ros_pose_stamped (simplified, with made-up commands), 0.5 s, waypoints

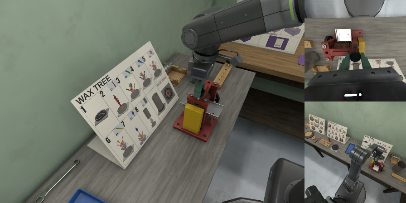R 470 -131 202, 0 0 -100, -7 100 0, 33. Camera 327 355 626, 42 -59 -69, -84 -54 -5
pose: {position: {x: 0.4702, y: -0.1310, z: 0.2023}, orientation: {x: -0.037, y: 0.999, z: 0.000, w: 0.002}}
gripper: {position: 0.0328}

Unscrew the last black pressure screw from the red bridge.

pose: {position: {x: 0.4693, y: -0.1300, z: 0.2017}, orientation: {x: -0.585, y: 0.811, z: 0.002, w: 0.001}}
gripper: {position: 0.0242}
